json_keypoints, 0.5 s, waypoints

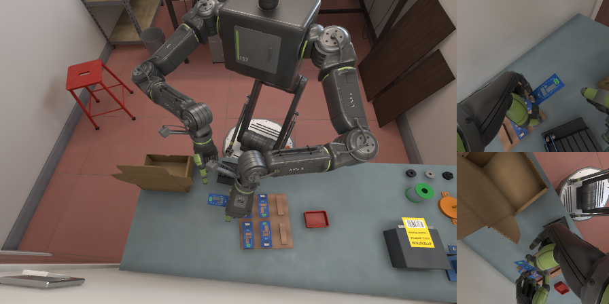R 538 29 148, 69 50 -52, -38 -37 -85, 5, tips 15 33 124, 15 61 126, 7 43 74, -10 40 66, -21 39 60. L 557 134 104, -19 -28 -94, -93 -25 26, 18, tips 17 -23 107, 17 -69 108, 6 -43 68, -10 -41 61, -22 -41 55. Base. Camera 691 263 813, -37 -28 -88, -48 87 -8
{"right": {"points": [455.6, -31.8, 210.8, 542.5, 33.3, 158.3, 533.2, 24.2, 137.4], "thumb": [15.1, 32.5, 124.1], "index": [15.4, 61.1, 125.6], "middle": [6.5, 43.2, 74.2], "ring": [-9.8, 40.4, 66.1], "little": [-21.4, 39.3, 59.7]}, "left": {"points": [579.3, 167.5, 217.4, 538.9, 129.5, 109.2, 574.8, 139.2, 99.3], "thumb": [17.1, -22.6, 106.8], "index": [17.3, -68.7, 108.0], "middle": [6.0, -43.4, 68.4], "ring": [-10.0, -40.7, 61.0], "little": [-21.8, -40.5, 55.2]}, "base": [0.0, 0.0, 0.000]}

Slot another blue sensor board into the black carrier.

{"right": {"points": [469.5, -23.6, 202.1, 555.9, 43.1, 150.8, 547.3, 33.6, 129.8], "thumb": [15.0, 31.8, 124.3], "index": [15.3, 61.9, 125.5], "middle": [6.5, 43.2, 74.3], "ring": [-9.8, 40.3, 65.3], "little": [-21.2, 39.3, 59.7]}, "left": {"points": [577.2, 152.4, 215.2, 539.6, 106.6, 109.4, 570.2, 119.8, 98.6], "thumb": [16.4, -24.3, 105.0], "index": [17.4, -64.8, 106.1], "middle": [6.0, -43.4, 68.9], "ring": [-10.1, -40.4, 61.6], "little": [-21.5, -40.5, 55.1]}, "base": [-0.1, 0.1, 0.000]}
